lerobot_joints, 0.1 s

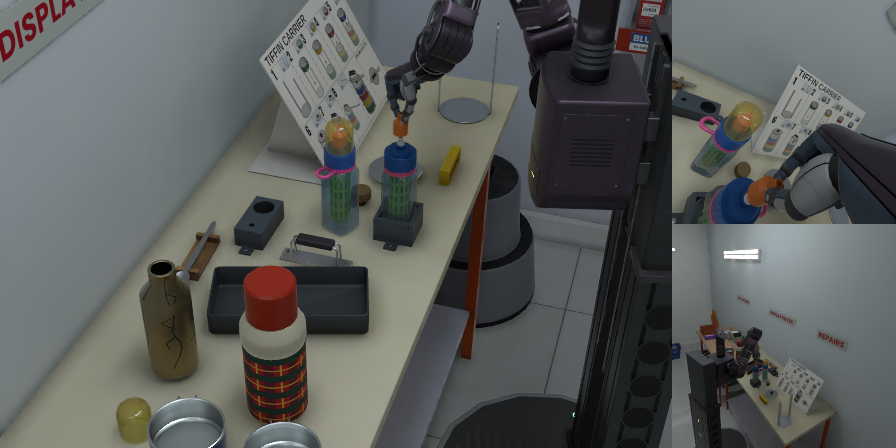R joints 158 12 -127 132 115 -74 137, 349 -74 1109, -1 -1 -100, 67 -74 0, 2, tips 14 28 104, 13 47 105, 6 37 53, -8 35 47, -18 35 43. Torso joints 651. Base. Camera 350 1485 2030, 6 -80 -60, -100 -7 -1
{"j1.pos": 158.5, "j2.pos": 12.4, "j3.pos": -127.2, "j4.pos": 132.1, "j5.pos": 114.6, "j6.pos": -73.7, "j7.pos": 136.7, "grip.pos": 2, "thumb_x.pos": 13.7, "thumb_y.pos": 27.8, "thumb_z.pos": 104.2, "index_x.pos": 13.4, "index_y.pos": 47.1, "index_z.pos": 105.5, "middle_x.pos": 5.7, "middle_y.pos": 37.4, "middle_z.pos": 53.2, "ring_x.pos": -8.0, "ring_y.pos": 35.3, "ring_z.pos": 47.1, "little_x.pos": -18.2, "little_y.pos": 34.8, "little_z.pos": 42.7, "t1.pos": 650.6, "forward.pos": 0.0, "left.pos": 0.0, "turn_left.pos": 0.0}

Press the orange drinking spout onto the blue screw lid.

{"j1.pos": 157.2, "j2.pos": 11.5, "j3.pos": -127.9, "j4.pos": 133.3, "j5.pos": 112.9, "j6.pos": -72.2, "j7.pos": 139.1, "grip.pos": 0, "thumb_x.pos": 15.6, "thumb_y.pos": 39.9, "thumb_z.pos": 100.2, "index_x.pos": 15.4, "index_y.pos": 35.8, "index_z.pos": 101.4, "middle_x.pos": 5.6, "middle_y.pos": 36.9, "middle_z.pos": 53.3, "ring_x.pos": -8.1, "ring_y.pos": 35.5, "ring_z.pos": 46.9, "little_x.pos": -18.0, "little_y.pos": 34.8, "little_z.pos": 42.6, "t1.pos": 650.6, "forward.pos": 0.0, "left.pos": 0.1, "turn_left.pos": 0.0}
